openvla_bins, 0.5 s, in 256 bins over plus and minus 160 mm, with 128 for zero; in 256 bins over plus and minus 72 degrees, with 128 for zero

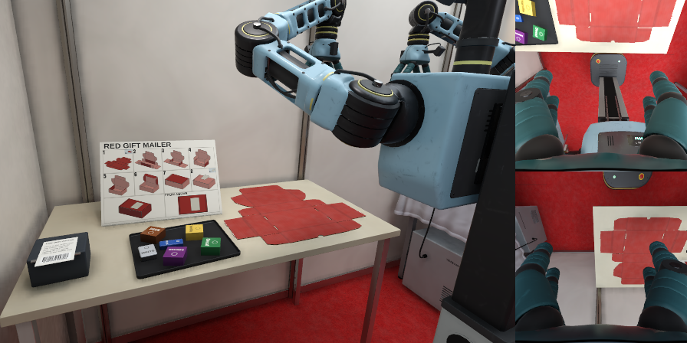R 492 -265 964, -4 96 28, -91 8 -41, 112, tips 19 -66 131, 19 66 131, -19 66 131, -19 -66 131. L 180 -233 849, -4 96 28, 91 -8 41, 112, tips 19 66 131, 19 -66 131, -19 -66 131, -19 66 131. Base. Camera 1273, 4 -96 -28

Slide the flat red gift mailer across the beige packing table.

128 128 128 128 128 128 255 128 128 128 128 128 128 128 128 128 128 128 128 128 128 128 128 128 128 255 128 128 128 128 128 128 128 128 128 128 128 128 168 86 128
